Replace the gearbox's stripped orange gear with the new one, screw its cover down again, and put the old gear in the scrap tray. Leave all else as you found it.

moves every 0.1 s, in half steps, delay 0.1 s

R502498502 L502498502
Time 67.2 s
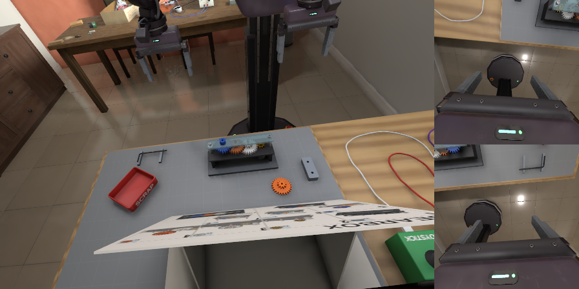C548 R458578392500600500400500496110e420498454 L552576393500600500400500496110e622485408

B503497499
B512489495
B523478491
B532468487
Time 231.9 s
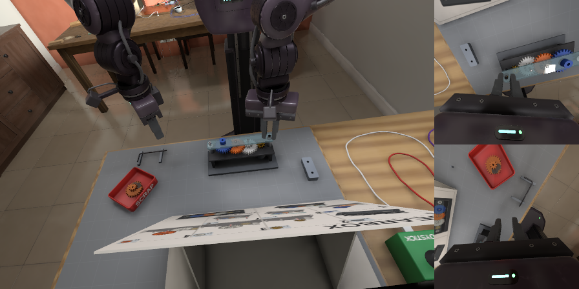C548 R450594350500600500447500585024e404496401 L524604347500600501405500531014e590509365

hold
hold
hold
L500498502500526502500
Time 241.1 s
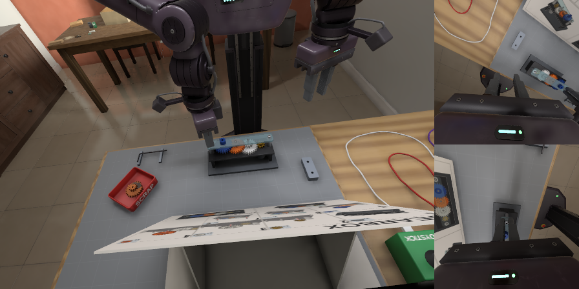C548 R484603345500600500497500600007e425504378 L550580354499600500411499455030e607474390

R500498502500608500500
R500498502500610500500
R500498502500610500500e502502498
R500498502500608500500e507494497
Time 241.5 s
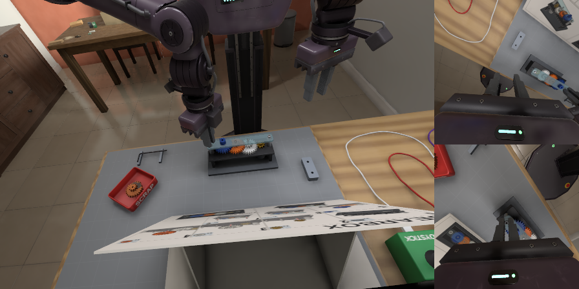C548 R484603345500600500571499570007e424507378 L550580354499600500411499455030e607474390

R500498502500608502500
R500498502500608502500e505500497
R500498502500608500500
R500498502500608500500e507500497
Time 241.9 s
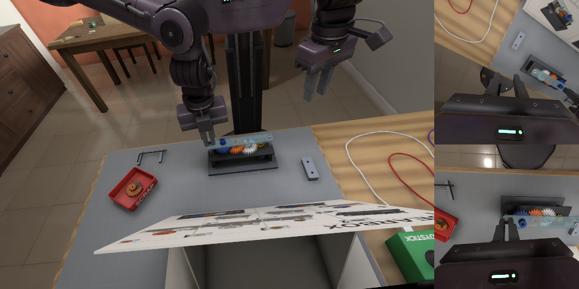C548 R484603345500600500600500496007e424508378 L550580354499600500411499455030e607474390

R500498502500608502500e507492497
R500498502500608502500
R498498502500608500500e500500500
R498498502500608500500e504496499
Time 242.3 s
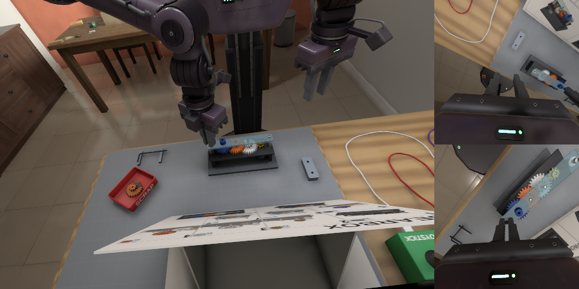C548 R484604345500600500565500424007e424507378 L550580354499600500411499455030e607474390

R498498502500608502500
R498498502500608502500e505500497
R498498502500608500500e504496499
R500498502500610500500e509490498
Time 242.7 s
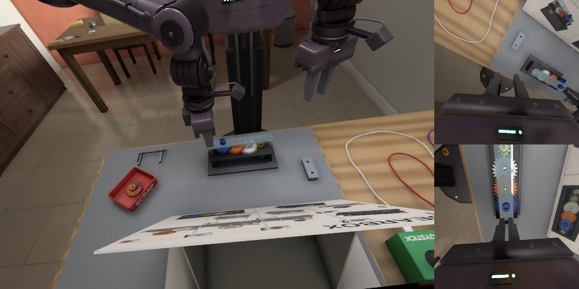C548 R484604345500600500489500401007e424507378 L550580354499600500411499455030e607474390

R500498502500610500500
R500498502500608500500e500506498
R499498504500608500500e504494499
R499498504500608500500
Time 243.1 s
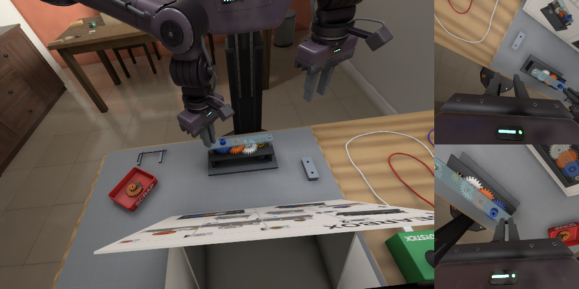C548 R484604345500600500419500441007e424507378 L550580354499600500411499455030e607474390

R499498504500608500500e500512498
R499498504500584500500
R499498504500540500500
hold
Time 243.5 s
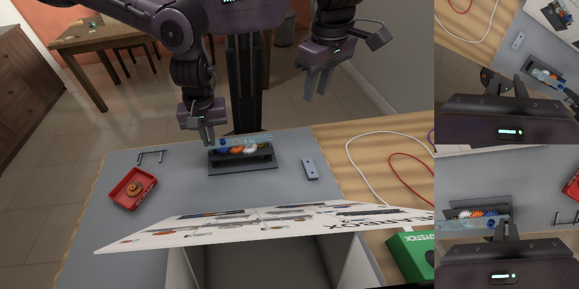C548 R484604345500600500400500505007e423509378 L550580354499600500411499455030e607474390

hold
R499498504500500500515
R499498504500500500507
hold
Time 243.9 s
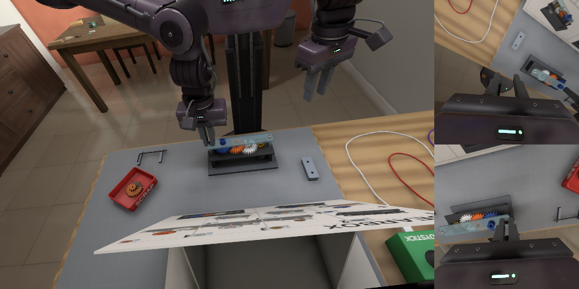C548 R484604345500600500400500507007e423509378 L550580354499600500411499455030e607474390

hold
hold
hold
hold
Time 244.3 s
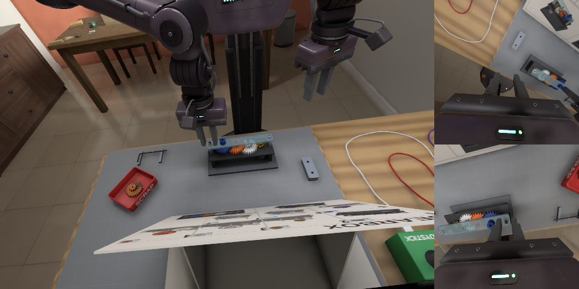C548 R484603345500600500400500506014e423509379 L550580354499600500411499455030e607474390

hold
R500500502500492500500
R500500502500454500500
R500498502500414500500
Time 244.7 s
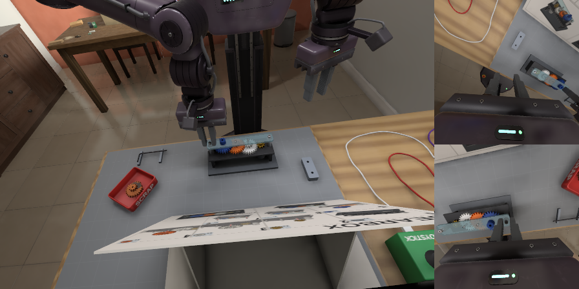C548 R484604345500600500400500492014e423509378 L550580354500600500411499455030e607474390

R502498502500396500500e511478498
R502498502500392500500
R500498500500390500500
R500498502500392500500e515476499
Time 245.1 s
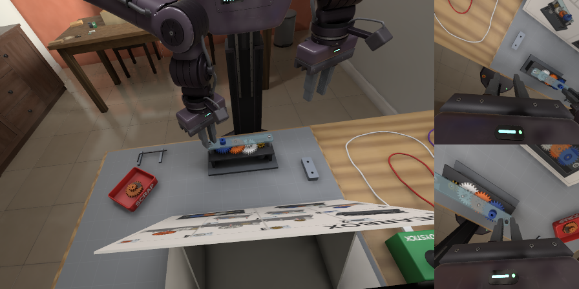C548 R484604345500600500437500422014e425504378 L550580354499600500411499455030e607474390

R500498502500392500500
R500498502498392500500
R502498502500392500500e515478499
R500498502500392500500
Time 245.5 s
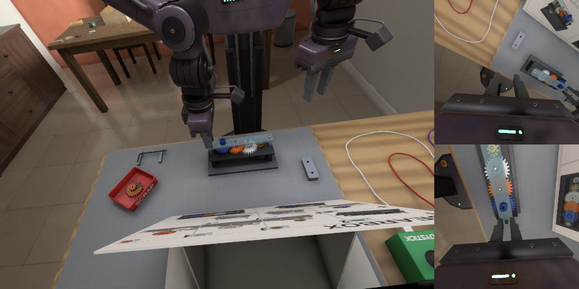C548 R484604345500600500514500401014e428499379 L550580354500600500411499455030e607474390

R500498502500392500500
R499498504500392500500
R500498502498392500500e504492501
R500498502500392500500e498508498
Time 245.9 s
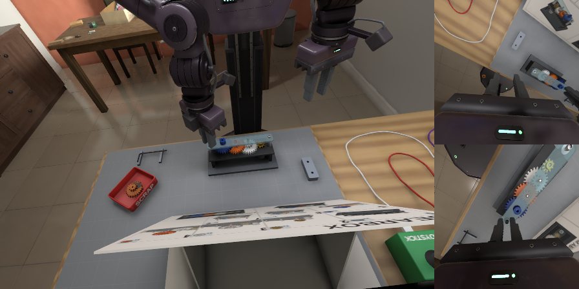C548 R484603345500600500582500443014e429495379 L550580354499600500411499455030e607474390

R500498502500392500500
R500500500500392500500e502500498
R500500502500392500500
R502498502500392500500e500504498
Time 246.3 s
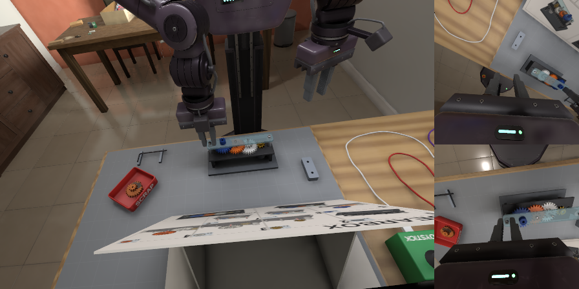C548 R484604345500600500598500522014e430495379 L550580354500600500411499455030e607474390

R502496502500392500500
R500500502500392500500e498506498
R500498502500392498500
R500500502500392498500e502498498
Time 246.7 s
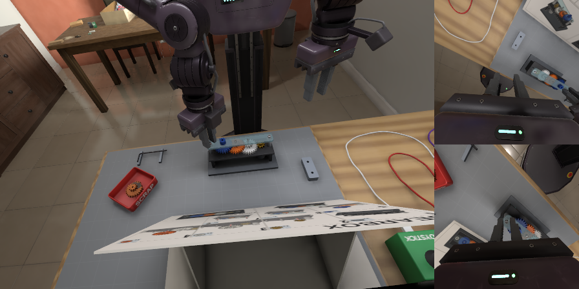C548 R484604345500600500551500586014e430495379 L550580354499600500411499455030e607474390

R500498502500390500500e500504498
R499500504500392500500
R500498502500392500500e500504498
R500496502500392500500
